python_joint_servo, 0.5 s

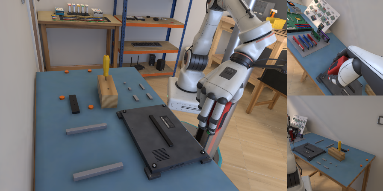R joints -96 10 94 -50 62 47, 76 622 964, -2 1 -100, 67 74 0, 35, tips 21 36 176, 33 93 178, 8 93 178, -15 61 79, -31 59 72. Torso joints 356. Base. Camera 294 1148 1345, 3 -85 -52, -99 -11 13
arm.servo_j([-1.674, 0.172, 1.647, -0.868, 1.088, 0.812])
arm.gripper.move(0.035)
arm.move_thumb(0.021, 0.036, 0.176)
arm.move_index(0.033, 0.093, 0.178)
arm.move_middle(0.008, 0.093, 0.178)
arm.move_ring(-0.015, 0.061, 0.079)
arm.move_little(-0.031, 0.059, 0.072)
torso.move(0.356)
base.move(0.000, 0.000, 0.000)

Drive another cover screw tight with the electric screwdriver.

arm.servo_j([-1.675, 0.177, 1.661, -0.871, 1.076, 0.827])
arm.gripper.move(0.020)
arm.move_thumb(0.026, 0.081, 0.160)
arm.move_index(0.031, 0.072, 0.171)
arm.move_middle(0.008, 0.071, 0.169)
arm.move_ring(-0.015, 0.062, 0.079)
arm.move_little(-0.030, 0.059, 0.072)
